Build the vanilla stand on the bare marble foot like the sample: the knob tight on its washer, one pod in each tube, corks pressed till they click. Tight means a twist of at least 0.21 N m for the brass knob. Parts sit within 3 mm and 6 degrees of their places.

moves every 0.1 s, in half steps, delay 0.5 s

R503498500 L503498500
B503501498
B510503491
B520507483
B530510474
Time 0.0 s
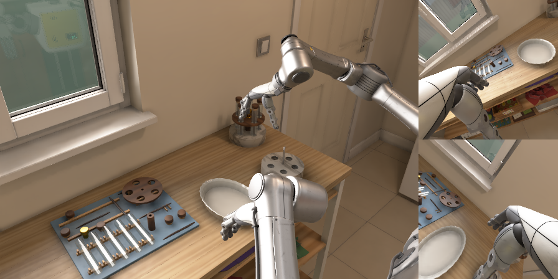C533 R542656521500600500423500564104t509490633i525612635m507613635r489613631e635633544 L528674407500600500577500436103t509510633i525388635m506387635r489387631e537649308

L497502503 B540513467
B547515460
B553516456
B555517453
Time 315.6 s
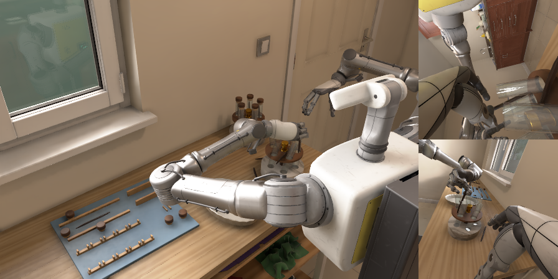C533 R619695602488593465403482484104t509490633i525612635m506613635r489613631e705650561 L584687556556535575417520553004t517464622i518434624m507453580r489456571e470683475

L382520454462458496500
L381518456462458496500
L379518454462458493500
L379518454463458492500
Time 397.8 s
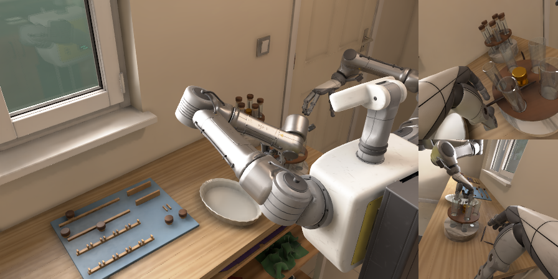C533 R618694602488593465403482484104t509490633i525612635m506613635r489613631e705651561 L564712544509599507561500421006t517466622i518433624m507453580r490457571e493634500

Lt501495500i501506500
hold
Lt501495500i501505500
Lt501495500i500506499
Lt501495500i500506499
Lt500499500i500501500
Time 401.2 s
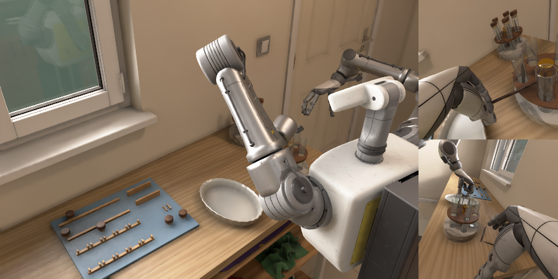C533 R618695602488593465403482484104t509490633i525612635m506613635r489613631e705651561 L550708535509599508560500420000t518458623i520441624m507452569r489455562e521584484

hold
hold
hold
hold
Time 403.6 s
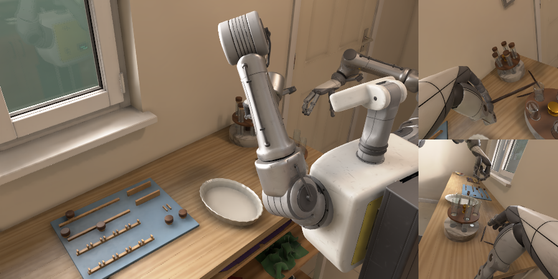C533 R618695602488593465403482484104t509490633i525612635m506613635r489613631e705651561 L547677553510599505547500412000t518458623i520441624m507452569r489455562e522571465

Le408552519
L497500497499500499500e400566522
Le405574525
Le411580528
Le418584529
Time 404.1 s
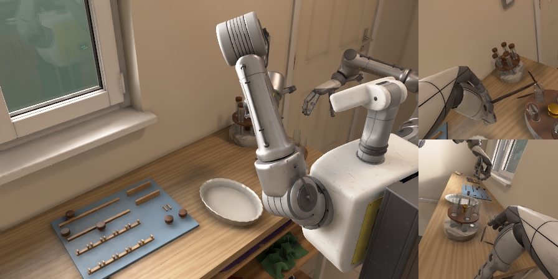C533 R619694602488593465403482484104t509490633i525612635m506613635r489613631e705651561 L547677553509599505547500411000t518458623i520441624m507452569r489455562e517573465

Le425590530
Le434596530
Le441600532
Le451604533
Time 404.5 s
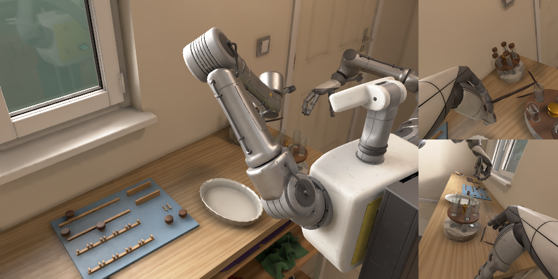C533 R618695602488593465403482484104t509490633i525612635m506613635r489613631e705651561 L547678553510599505547499412000t518458623i520441624m507452569r489455562e497587469

Le458608534
Le466614537
Le476616538
Le486596531
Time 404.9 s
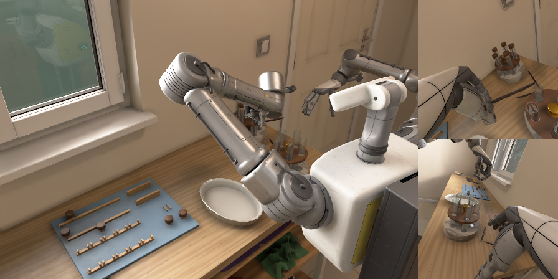C533 R618695602488593465403482484104t509490633i525612635m506613635r489613631e705651561 L547677553510599505547500412000t518458623i520441624m507452569r489455562e483606475

hold
hold
Lt500495498r500499500
hold
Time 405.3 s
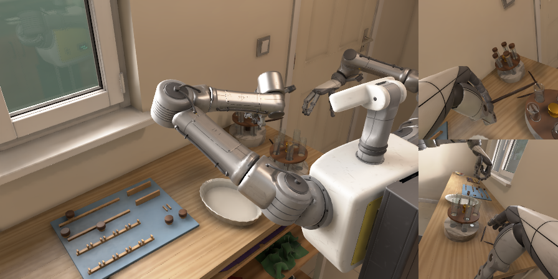C533 R618694602488593465403482484104t509490633i525612635m506613635r489613631e705651561 L547677553510599505547499412000t518458623i520441624m507452569r489455562e476628481

hold
L504496499503504506500
L511492497506510511500
L525488497509518523500
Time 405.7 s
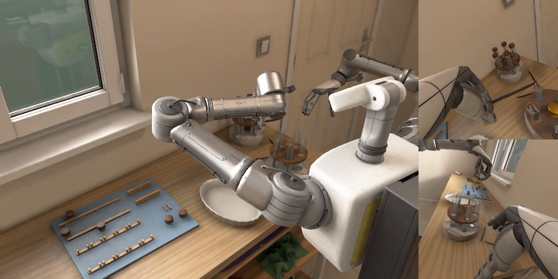C533 R618694602488593465403482484104t509490633i525612635m506613635r489613631e705651561 L547678553510599505547499412000t518458623i520441624m507452569r489455562e475634483

L538482495512524534500
L547478495513528541500
L549478495514532542500
L549480495516534544500
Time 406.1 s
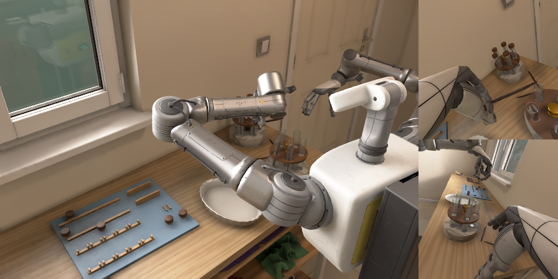C533 R618695602488593465403482484104t509490633i525612635m506613635r489613631e705651561 L547677553508600506545502411000t518458622i520441624m507452569r489454562e476633484

L547480495516534544500
L547480495516532544500
L547480495516532544500
L547482495516532544500
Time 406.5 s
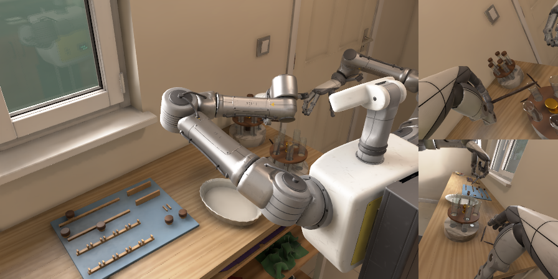C533 R619695602488593465403482484104t509490633i525612635m506613635r489613631e705651561 L554674553485598514526518405000t518458622i520441624m507452569r489454562e485626491

L545482494516532544500
L544482493516534544500e548464511
L544482493516534544500
L542482494514532542500
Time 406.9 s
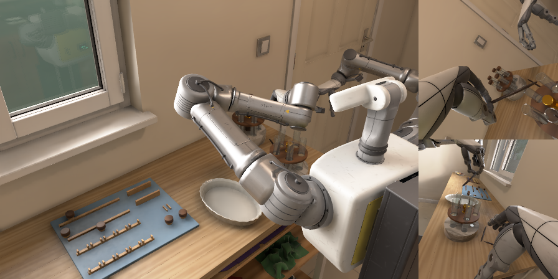C533 R618694602488593465403482484104t509490633i525612635m506613635r489613631e705651561 L564669554458585533492533406000t518458622i520441624m507452569r489454562e496620497

L542484494514532542500
L541484495516532544500
L541484495516534544500
L541484495516534544500e532468493
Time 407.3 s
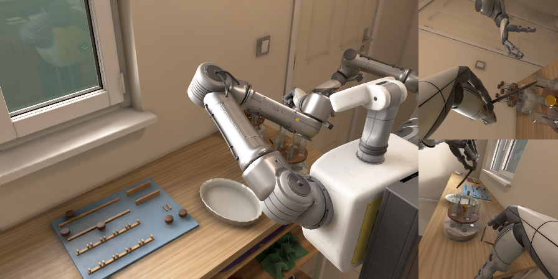C533 R618694602488593465403482484104t509490633i525612635m506613635r489613631e705651561 L572665554446567551463535414000t518458622i520441624m507452569r489454562e506612499

L538486495514532542500e531468491
L534500494513528538500
L528518497510524532500
L516526498506516520500
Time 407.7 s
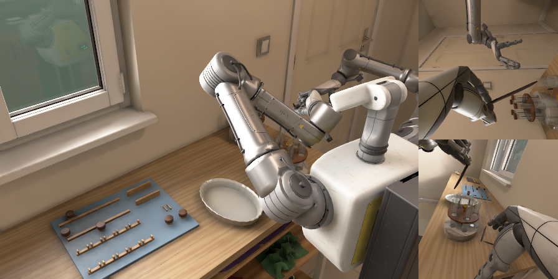C533 R619695602488593465403482484104t509490633i525612635m506613635r489613631e705651561 L581661554442542570435528429000t518458622i520441624m507452569r489454562e515606500

L506524497
L500512497
L499504496
hold
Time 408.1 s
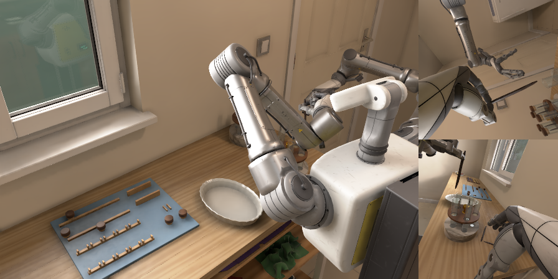C533 R619694602488593465403482484104t509490633i525612635m506613635r489613631e705651561 L589659554450518585416512448000t518458622i520441624m507452569r489454562e521602500

hold
L499504499501500501500
L499510499500500503500
L499518499e509510508
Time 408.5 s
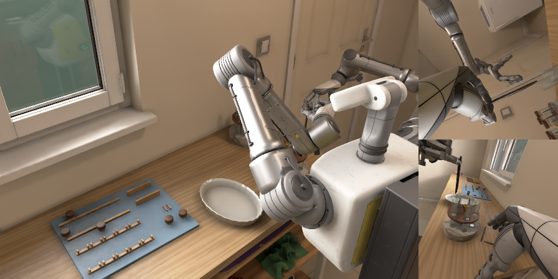C533 R618694602488593465403482484104t509490633i525612635m506613635r489613631e705651561 L591663555453514587413508452000t518458622i520441624m507452569r489454562e522604502

L500526497e511516514
L500540497501500501500e514530523
L500554497e516542530
L500564497e516552532
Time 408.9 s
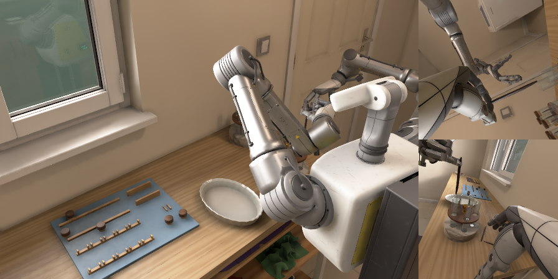C533 R618695602488593465403482484104t509490633i525612635m506613635r489613631e705651561 L591664555453513587412507452000t518458622i520441624m507452569r489454562e522605502

L499570496e517558534
L499572496e516560532
L499566496e517556528
L499550496
